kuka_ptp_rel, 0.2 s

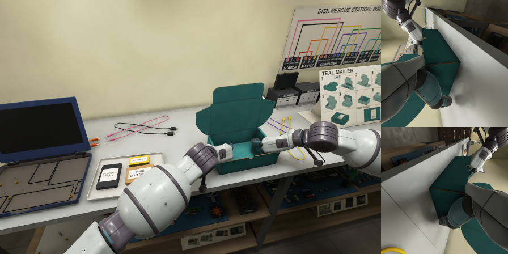R joints 94 51 -63 115 50 -44 -44, 811 -112 25, 82 -7 -57, 2 100 -8, 8, tips 21 38 155, 30 67 153, 5 68 155. L joints 97 54 -67 116 47 -41 -35, 805 120 25, 80 7 -59, -7 100 2, 61, tips 21 -21 153, 29 -104 153, 6 -101 154. Torso joints 285. Base. Camera 249 325 586, 80 -16 -58, -21 -98 -2

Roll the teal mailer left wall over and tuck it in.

R: PTP_REL {A1 2.17, A2 1.68, A3 -0.11, A4 0.18, A5 6.35, A6 1.78, A7 -2.00}
R: GRIP(24.0)
R: SET_thumb({thumb_x 0.4, thumb_y -3.7, thumb_z -2.0})
R: SET_index({index_x -0.1, index_y 11.7, index_z -0.2})
R: SET_middle({middle_x 0.0, middle_y 9.1, middle_z -1.0})
L: PTP_REL {A1 2.03, A2 1.04, A3 -0.03, A4 0.43, A5 4.68, A6 0.60, A7 -2.20}
L: GRIP(86.1)
L: SET_thumb({thumb_x -0.1, thumb_y 6.9, thumb_z 0.0})
L: SET_index({index_x 0.7, index_y -9.4, index_z -1.2})
L: SET_middle({middle_x 0.0, middle_y -6.5, middle_z -0.6})
